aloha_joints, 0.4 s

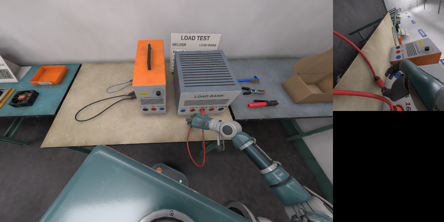R joints 26 46 -58 108 80 -37 -83, 438 -9 48, 47 28 -84, -30 94 15, 30, tips 16 24 124, 24 70 125, 6 70 125, -10 40 66, -21 40 59. Torso joints 766. Base. Head 24 60. Camera 113 24 671, 46 21 -87, 41 -91 0
[0.461, 0.799, -1.004, 1.884, 1.397, -0.651, -1.446, 0.31, 0.016, 0.024, 0.124, 0.024, 0.070, 0.125, 0.006, 0.070, 0.125, -0.010, 0.040, 0.066, -0.021, 0.040, 0.059, 0.766, 0.000, 0.000, 0.000, 0.421, 1.047]

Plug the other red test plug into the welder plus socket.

[0.450, 0.780, -1.015, 1.869, 1.377, -0.639, -1.448, 0.31, 0.015, 0.025, 0.124, 0.023, 0.069, 0.126, 0.006, 0.070, 0.125, -0.010, 0.040, 0.066, -0.021, 0.040, 0.058, 0.766, 0.000, 0.000, 0.000, 0.422, 1.046]
